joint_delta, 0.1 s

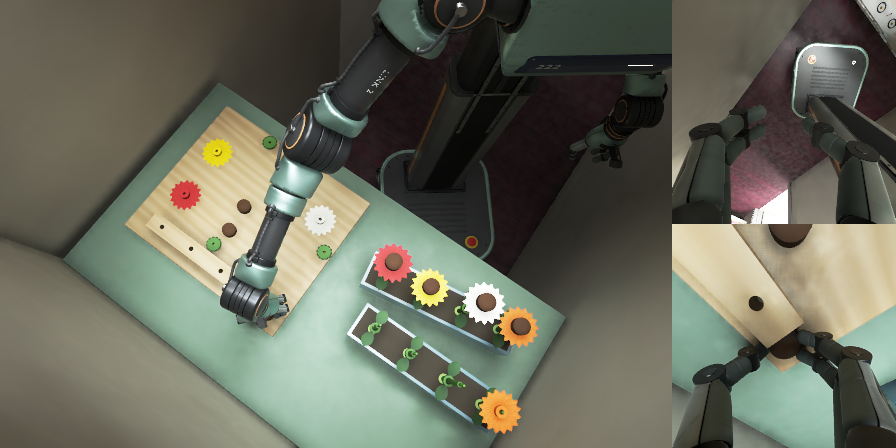R joints 17 35 44 39 -67 -135, 437 -554 31, 5 3 -100, -31 95 2, 29, tips 0 -25 145, 12 22 147, -12 21 147. L joints -59 3 114 0 -55 93, 55 254 12, 0 3 -100, 1 -100 -3, 39, tips 0 29 145, 12 -28 147, -12 -28 147. Torso joints 932. Base. Camera 527 -403 1168, -25 1 -97, 2 100 1

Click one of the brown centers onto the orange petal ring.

R500500500500500500483t500508497i500495498m500495498 L500500500500500500501t500501501i500500500m500500500 B500500500
